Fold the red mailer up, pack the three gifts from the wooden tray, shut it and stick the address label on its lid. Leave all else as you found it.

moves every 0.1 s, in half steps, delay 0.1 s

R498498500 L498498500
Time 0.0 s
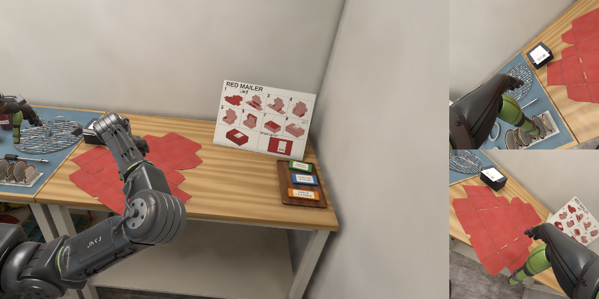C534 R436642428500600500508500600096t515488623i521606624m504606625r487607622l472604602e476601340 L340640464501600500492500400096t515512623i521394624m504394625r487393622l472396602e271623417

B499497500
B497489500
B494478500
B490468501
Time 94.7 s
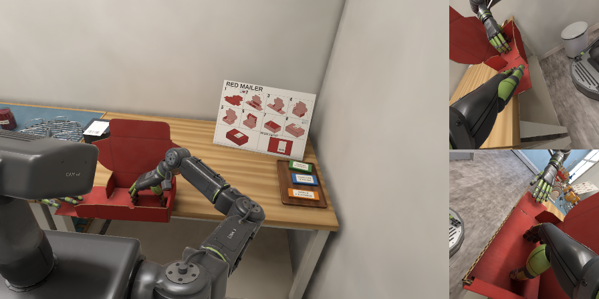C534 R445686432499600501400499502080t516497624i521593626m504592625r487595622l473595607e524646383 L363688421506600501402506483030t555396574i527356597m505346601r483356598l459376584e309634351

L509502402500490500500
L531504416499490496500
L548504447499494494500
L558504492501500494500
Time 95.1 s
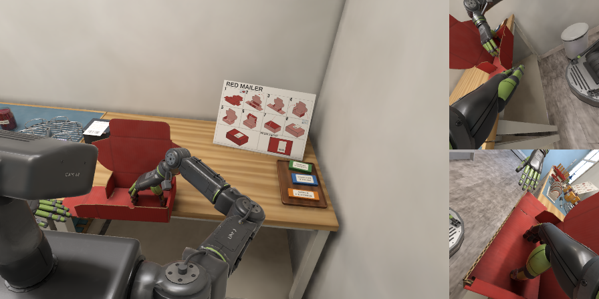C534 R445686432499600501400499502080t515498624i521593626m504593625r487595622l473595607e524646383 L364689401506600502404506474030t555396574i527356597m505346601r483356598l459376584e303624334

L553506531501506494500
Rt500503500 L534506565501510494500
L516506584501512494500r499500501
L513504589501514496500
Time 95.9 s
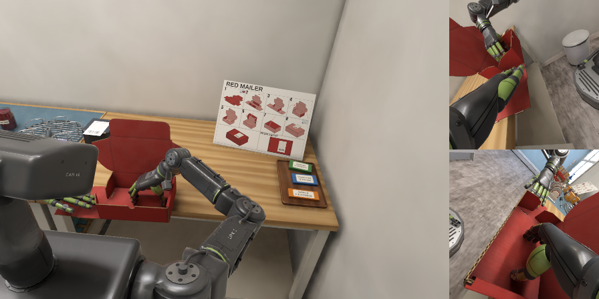C534 R445686432499600501400499501081t516497624i521593626m504593625r487595622l473595607e525646383 L378691423514599501401514490030t555396574i527356597m506347602r482355598l459376584e313639359

L570500542500532500500m498500500r500499499
L571500522502532502500r501500499
Rt499502501 L568500505502530502500
L559500490500528500500i500500499r500499499
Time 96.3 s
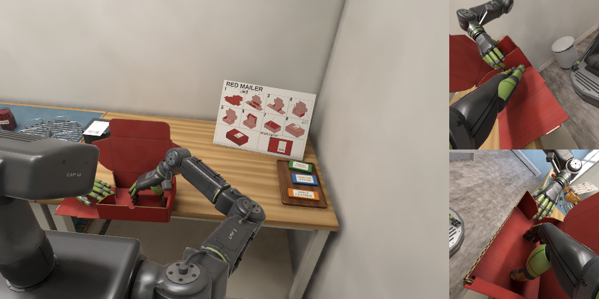C534 R446686432499600501400499501081t516498624i521593626m505593625r487595622l473595607e525646383 L392691432514599497402514513030t555396574i527356597m504347602r482354597l459376584e327644375

L543500483500522500500i500501500m501500500r499500500l501501501
L526498488500512500500i500500499r500501501
L513498494t499500500
L507500497500502500500t499499500
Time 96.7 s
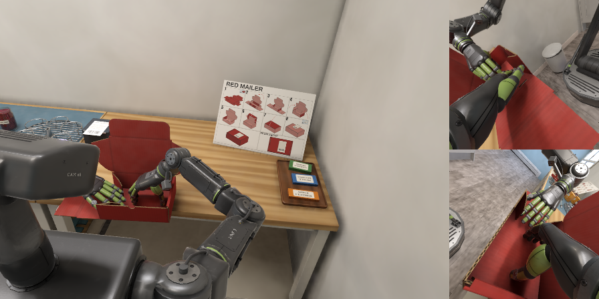C534 R445686432499600501400499501081t516497624i521593626m505593625r487595622l473595607e524646383 L401691430513599495405514529028t555396575i526359600m504347602r482355597l460377585e333646380

hold
Rt499504501 L502500498i501497496
Lt503500499
L498500500502496502500t502500499
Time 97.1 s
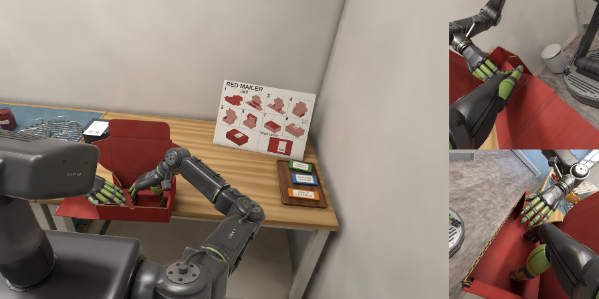C534 R445686432499600501400499501081t516497624i521593626m505593625r487595622l473595607e524646383 L402691430514599495406515530027t553395575i526359600m504347602r482355598l461377585e334646381

Rt499506500i500499500m499500500 L486500502502492502500
Rt499508500i500498500 L467498504500484502500t504501499i500498498l499501501
L446498507500474500500t502501500i501497496
Rt499506501 L433498501500466500500i501497496e446486450
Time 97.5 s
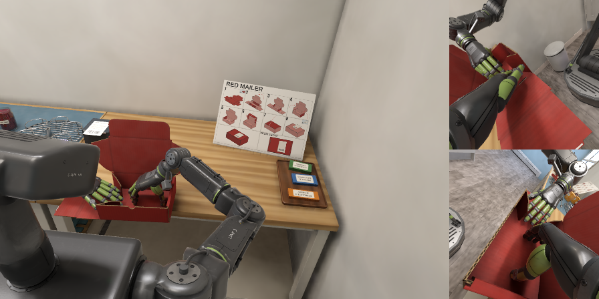C534 R446686432499600501400499501080t516498624i521593626m505594625r487595622l473595607e524646383 L397691430513599496403514522028t556396574i526358600m504347602r482355598l460377585e331646378

Rt499505501i501500500 L425496487500464500500i501499498e436476436
Rt499504501m500500501 L423492475500464500500t499500500i500499499
Rt499504501i500501500 L425492461500466500500i500499499
Rt499504501 L431490450500468498500
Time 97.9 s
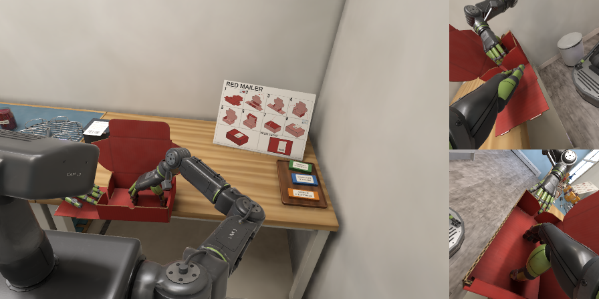C534 R445686432499600501400499501080t516497624i521592626m504593625r487595622l473595607e524646383 L380690427514599500401514495028t556396574i527359600m504347602r483355598l460377585e318641365

L435490438500468498500i500499498
Rt499503500i500501500 L436492432500470498500
L439492431500470498500
L443496429500470498500i500499499
